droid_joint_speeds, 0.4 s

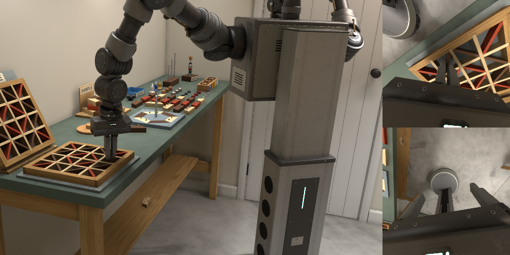R joints 134 21 -99 129 -68 36 -157, 366 -120 303, 0 0 -100, 0 -100 0, 110. L joints 48 138 -122 116 -21 7 74, -72 635 48, 5 2 -100, -20 98 1, 6. Torso joints 771. Base. Camera -1213 744 505, 91 -29 -30, -29 -96 5

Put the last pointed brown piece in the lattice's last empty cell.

[0.00, 0.00, 0.00, 0.00, 0.00, 0.00, 0.00, 0.00, -0.01, -0.10, 0.00, -0.01, -0.05, -0.09, 0.08, 1.00, 0.000, 0.000, 0.000, 0.000]
